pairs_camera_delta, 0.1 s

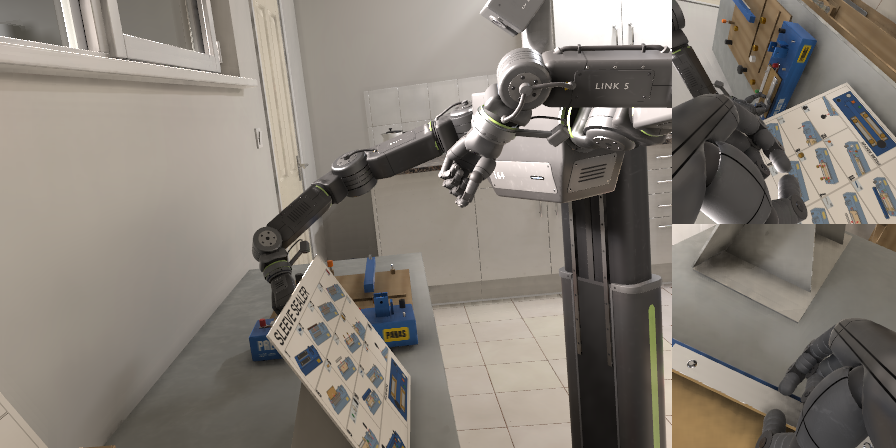R -62 216 1406, 52 83 22, -4 28 -96, 7, tips 14 23 91, 15 49 92, 5 36 57, -8 35 50, -18 34 45. L 182 -25 930, -42 91 -6, 6 -4 -100, 0, tips 15 -31 91, 16 -48 92, 6 -37 62, -8 -34 56, -18 -33 50. Base. Camera 535, -13 -98 -18

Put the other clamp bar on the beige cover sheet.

R: position x=+1 y=+5 z=+1 grip=-4 thumb thumb_x=+0 thumb_y=+2 thumb_z=-1 index index_x=+1 index_y=-4 index_z=-2 middle middle_x=+0 middle_y=+0 middle_z=+0 ring ring_x=+0 ring_y=+0 ring_z=+0 little little_x=+1 little_y=+0 little_z=+0 | L: position x=+0 y=+0 z=+0 rotation rx=-0.1 ry=+0.0 rz=+0.0 thumb thumb_x=+0 thumb_y=+0 thumb_z=+0 index index_x=+0 index_y=+0 index_z=+0 middle middle_x=+0 middle_y=+0 middle_z=+0 ring ring_x=+0 ring_y=+0 ring_z=+0 little little_x=+0 little_y=+0 little_z=+0 | base forward=+0 left=+0 turn_left=+0.0
